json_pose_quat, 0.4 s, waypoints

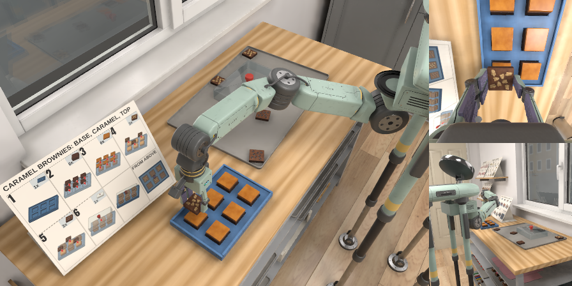R 640 503 104, 0 -1 -100, -98 20 0, 49. Base. Camera 340 1008 989, 29 -61 -74, -90 -43 0
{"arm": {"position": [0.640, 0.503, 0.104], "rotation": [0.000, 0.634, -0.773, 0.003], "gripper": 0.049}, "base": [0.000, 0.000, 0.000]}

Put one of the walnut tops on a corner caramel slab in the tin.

{"arm": {"position": [0.639, 0.508, 0.085], "rotation": [0.000, 0.631, -0.775, -0.001], "gripper": 0.046}}
